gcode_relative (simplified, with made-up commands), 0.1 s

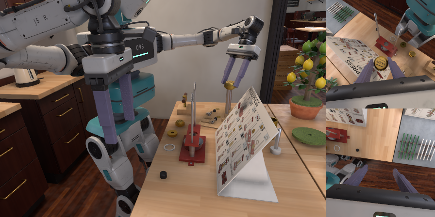R 401 -395 350, 0 0 -100, 36 -93 0, 96. L 480 185 297, -18 -46 -87, -93 36 0, 53. Base. Camera 720 -680 571, -52 75 -41, 83 55 -6

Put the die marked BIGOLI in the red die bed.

T2 G91 G1 X-11.5 Y-18.0 Z-16.4 A0.3 B-0.2 C-6.1 S39.9
